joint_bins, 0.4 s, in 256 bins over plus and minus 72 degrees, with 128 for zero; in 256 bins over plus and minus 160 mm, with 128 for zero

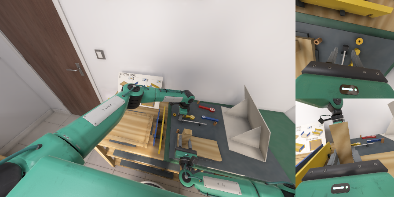R joints 34 41 -100 118 -63 -90 -74, 465 -148 111, 100 1 3, 1 -100 0, 41. L joints 80 -9 -107 50 92 -72 -29, 650 -125 85, 0 0 -100, 100 1 0, 44. Torso joints 724. Base. Camera 135 16 720, 71 16 -68, 22 -98 0

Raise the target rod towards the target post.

128 128 128 128 128 128 128 3 120 124 127 116 125 132 122 103 128 128 128 128
